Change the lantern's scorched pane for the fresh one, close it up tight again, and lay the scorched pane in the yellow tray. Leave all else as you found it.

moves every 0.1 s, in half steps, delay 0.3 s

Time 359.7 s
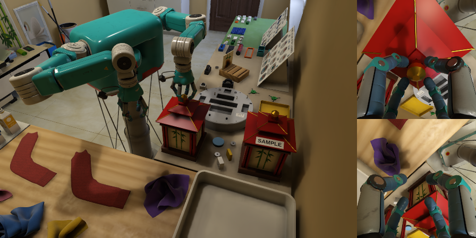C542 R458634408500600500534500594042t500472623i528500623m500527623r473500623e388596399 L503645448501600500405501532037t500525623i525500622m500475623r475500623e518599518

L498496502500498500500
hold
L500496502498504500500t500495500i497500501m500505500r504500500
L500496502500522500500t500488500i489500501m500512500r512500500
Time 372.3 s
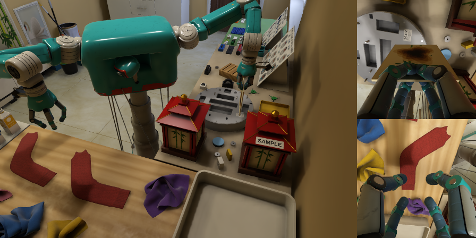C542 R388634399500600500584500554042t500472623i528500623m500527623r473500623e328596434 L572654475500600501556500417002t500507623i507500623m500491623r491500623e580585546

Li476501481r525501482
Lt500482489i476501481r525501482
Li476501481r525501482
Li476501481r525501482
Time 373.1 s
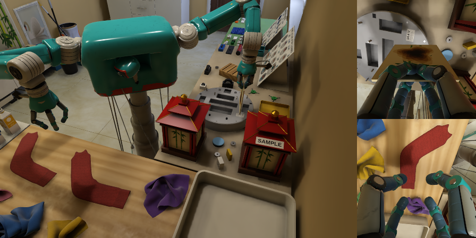C542 R390634398500600500583500555042t500472623i528500623m500527623r473500623e329596431 L572654478500600500558500418002t500507623i507500622m500491623r491500623e580585548

R500498500 L522504509504486498500i476502481r525502482
R498496504 L545510520508470494500i476502481r525502482
L566518532515454491500i475502481r525502482
L588524539519442487500i475502481r525502482
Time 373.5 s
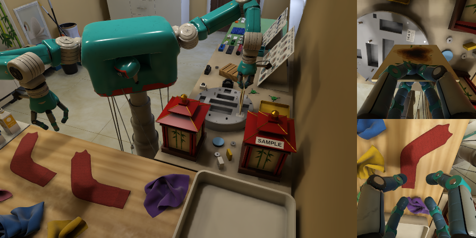C542 R391634397500600500583500556042t500472623i528500623m500527623r473500623e329596431 L573654478500600501559501419002t500507623i507500622m500491623r491500623e580585549

L602528543519434485500i475502481r525502482
R498498502 L610530548519428479500i475502481r525502482
L610530548519428475500i475502481r525502482
L610532548518430471500i475502481r525502482
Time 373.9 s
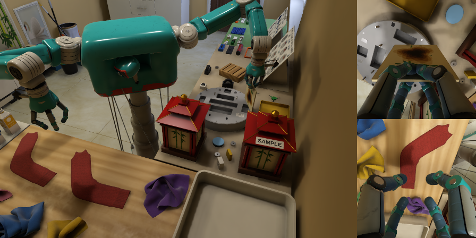C542 R391634397500600500583500556042t500472623i528500623m500527623r473500623e329596431 L587658484505599511582503442002t500507623i507500623m500491623r491500623e580586548

L608532548518432469500i475502481r525502482
R500496502 L598530545516436469500i475502481r525502482
L580530538512446471500i475502481r525502482
R502496502 L553528525507460476500i475502481m499524484r525502482
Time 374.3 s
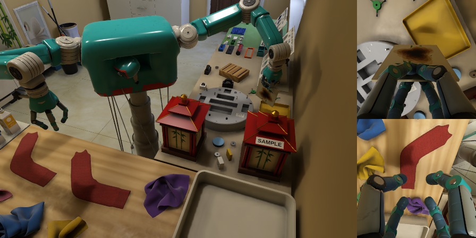C542 R390634398500600500583500556042t500472623i528500623m500527623r473500623e329596431 L611666495511595529599491492002t500507623i507500623m500491623r491500623e583591544

R502496500 L523524513505476482500i475502481m499524484r525502482
L506514504503488490500i475502481m499524484r525502482
L500504502i475502481m499524484r525502482
Li475502481m499524484r525502483
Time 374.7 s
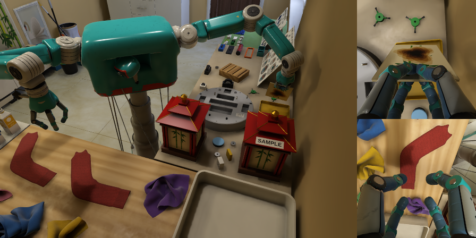C542 R390634398500600500583500555042t500472623i528500623m500527623r473500623e329596431 L629673503515589543591470530002t500507623i507500622m500491623r491500623e586599538

Li475502481m499524484r525502483
Li475502481m499524484r525502482
L498504500i475502481m499524484r525502482
L496516500500502500500i475502481m499524484r525502482
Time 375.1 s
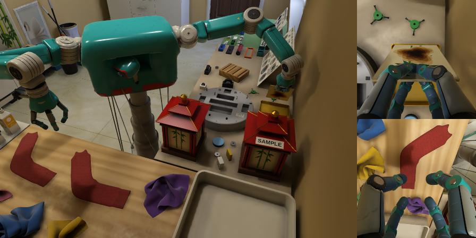C542 R390634398500600500583500555042t500472623i528500623m500527623r473500623e329596431 L630675503516588545588466534002t500507623i507500622m500491623r491500623e586601537

L494534500500504500500i475502481m499524484r525502482
L494548498500504500500i475502481m499524484r525502482
L496544498i475502481m499524484r525502482
L498528500500502500500i475502481m499524484r525502482
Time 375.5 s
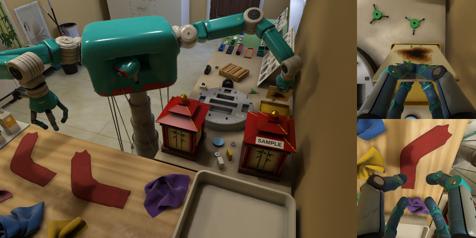C542 R390634398500600500583500555042t500472623i528500623m500527623r473500623e329596431 L629677503517588545588466534002t500507623i507500622m500491623r491500623e586601536

L498514502i475502481m499524484r525502482
Li475502481m499524484r525502483
Li475502481m499524484r525503483
Li475502481m499524484r525503482
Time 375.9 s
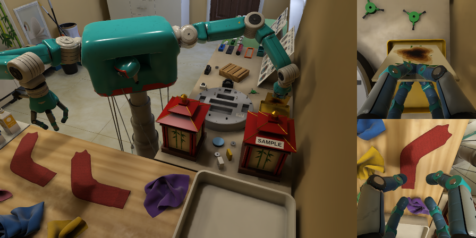C542 R390634398500600500583500555042t500472623i528500623m500527623r473500623e329596431 L629687503517588545589466532002t500507623i507500622m500491623r491500623e587605535

Li475502481m499524484r525503482
L500498500i475503481m499524484r525503482
L500502500i475503481m499524484r525503482
L500506500i475503481m499524484r525503482
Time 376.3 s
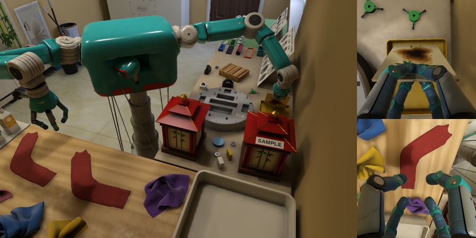C542 R390634398500600500583500555042t500472623i528500623m500527623r473500623e329596431 L629688503517588544589466532002t500507623i507500622m500491623r491500623e587606534

L500506502i475503481m499524484r525503482
L500506502i475503480m499524484r525503482
L500506502i475503481m499524484r525503483
L500496502i475503481m499524484r525503483
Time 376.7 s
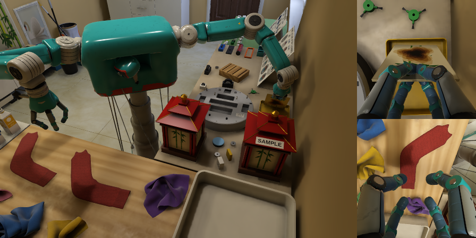C542 R390634398500600500583500555042t500472623i528500623m500527623r473500623e329596431 L629689502517588544589466532002t500507623i507500622m500491623r491500623e587607534

Li475503480r525503482
Li475503480r525503482
Li475503480r525503482
Li475503480r525503482
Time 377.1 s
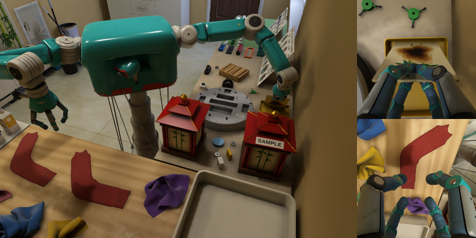C542 R390634398500600500583500555042t500472623i528500623m500527623r473500623e329596431 L629690502518588545589466532002t500506623i507500623m500491623r491500623e588607534

Li475503480r525503482
Lt500485491i479502485m499520488r521502487
Lt500494497i491501495m500508496r508501496
Lt500501500i501500500m500499500r499500500
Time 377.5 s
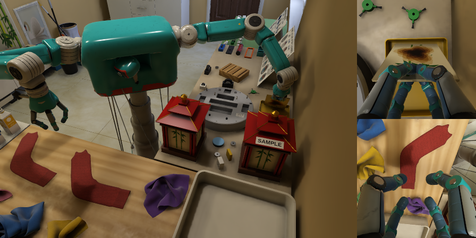C542 R390634398500600500583500555042t500472623i528500623m500527623r473500623e329596431 L629689503518588544589466532002t500506623i507500622m500491623r491500623e587607534

Lt500502500i502500500m500498500r498500500
Lt500503499i503500499m500497499r497500499
Lt500504499i504500499m500497499r497500499
Lt500512499i512500500m500489499r489500499
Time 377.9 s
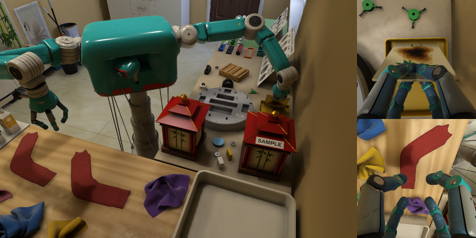C542 R390634398500600500583500555042t500472623i528500623m500527623r473500623e329596431 L629689503518588544589466532004t500508624i508500623m500490624r490500624e587607534

Lt500521499i522500500m500479499r480500499
Lt500525500i526500501m500475500r475500500
Lt500522500i523500500m500477500r477500500
Li515500500m500486500r486500500
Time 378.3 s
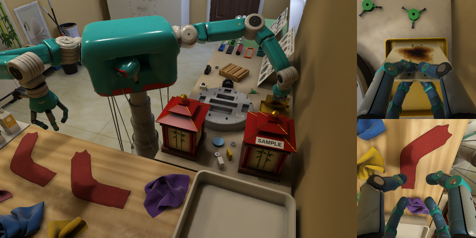C542 R390634398500600500583500555042t500472623i528500623m500527623r473500623e329596431 L629689503517588544589466532014t500513623i513500622m500486623r485500623e587607534

Lm500493500
Li503500500r498500500
hold
L498498500
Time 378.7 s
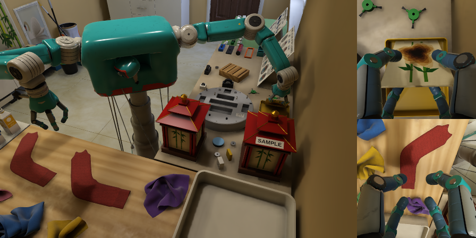C542 R390634398500600500583500555042t500472623i528500623m500527623r473500623e329596431 L629689503517588544589466532066t500540623i539500623m500460623r460500623e587607534

L496504498
L494510492
L493518486
L489526481
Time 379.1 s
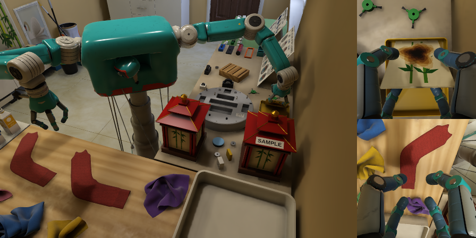C542 R390634398500600500583500555042t500472623i528500623m500527623r473500623e329596431 L629689502517588544589466532071t500542623i542500623m500458623r458500623e587607534

L487534477
L489538475
L491542476
L491544479
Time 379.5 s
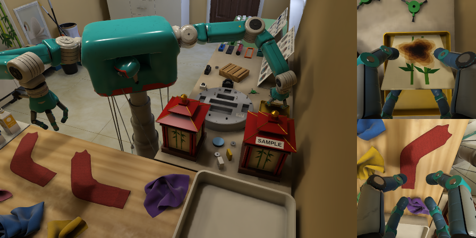C542 R390634398500600500583500555042t500472623i528500623m500527623r473500623e329596431 L627694499517588545589466532071t500542623i542500623m500458623r458500623e588611531

L493540484
L497534488
L497526490
L494518492
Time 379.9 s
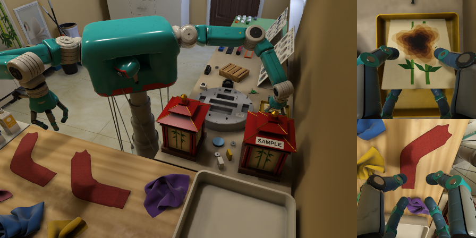C542 R390634398500600500583500555042t500472623i528500623m500527623r473500623e329596431 L625704494517588545589467532071t500542623i542500623m500458623r458500623e588618526

L495508490
L495500488
L495496486
L493496486
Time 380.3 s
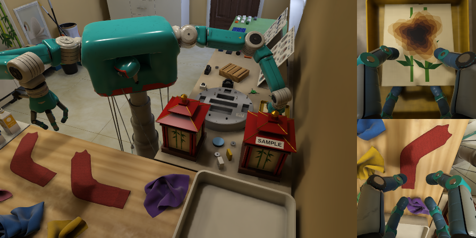C542 R390634398500600500583500555042t500472623i528500623m500527623r473500623e329596431 L624710492517588544589466532071t500542623i542500623m500458623r458500623e587624522

L495490490
L498484496
L500486500
hold
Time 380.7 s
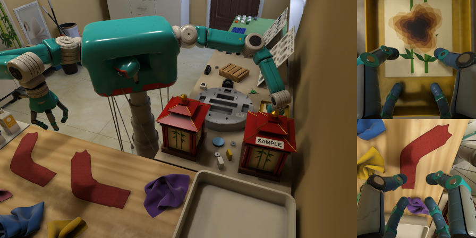C542 R390634398500600500583500555042t500472623i528500623m500527623r473500623e329596431 L623711489517588545589466532071t500542623i542500623m500458623r458500623e587625520

hold
L500484502
L500468502
L500442502
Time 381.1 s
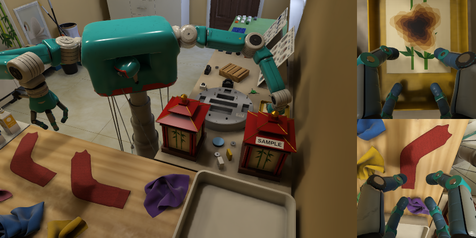C542 R390634398500600500583500555042t500472623i528500623m500527623r473500623e329596431 L622709488517588544589466532071t500542623i542500623m500458623r458500623e587624520

L498422502
L498408502
L500400502
L500402500
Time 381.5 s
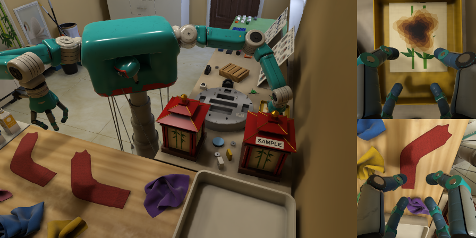C542 R390634398500600500583500555042t500472623i528500623m500527623r473500623e329596431 L622703488518588544589466532071t500542623i542500623m500458623r458500623e588620522

L498414502
L500438502
L500460502
L500480502
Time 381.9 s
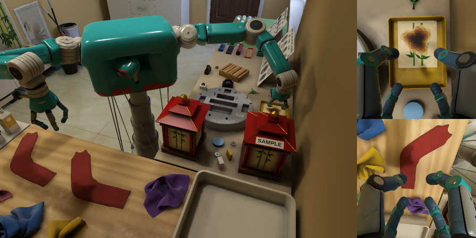C542 R390634398500600500583500555042t500472623i528500623m500527623r473500623e329596431 L622683488518588544589466532071t500542623i542500623m500458623r458500623e588609527

hold
hold
hold
hold
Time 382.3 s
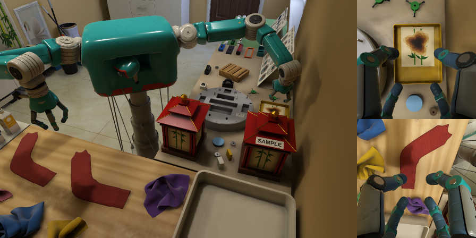C542 R390634398500600500583500555042t500472623i528500623m500527623r473500623e329596431 L622674488518588544589466532071t500542623i542500623m500458623r458500623e587605529

hold
hold
hold
hold
hold
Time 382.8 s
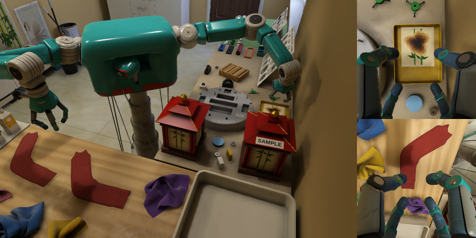C542 R390634398500600500583500555042t500472623i528500623m500527623r473500623e329596431 L622674488518588544589466532071t500542623i542500623m500458623r458500623e587605529

hold
hold
hold
hold
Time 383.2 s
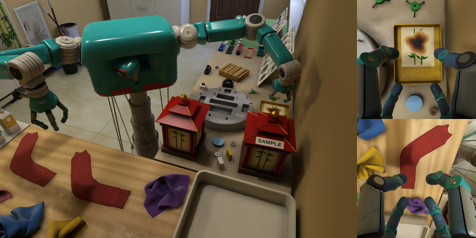C542 R390634398500600500583500555042t500472623i528500623m500527623r473500623e329596431 L622674488518588544589466532071t500542623i542500623m500458623r458500623e587605529

hold
hold
hold
hold
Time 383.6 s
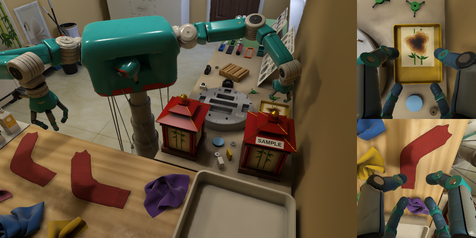C542 R390634398500600500583500555042t500472623i528500623m500527623r473500623e329596431 L622674488518588544589466532071t500542623i542500623m500458623r458500623e587605529

hold
hold
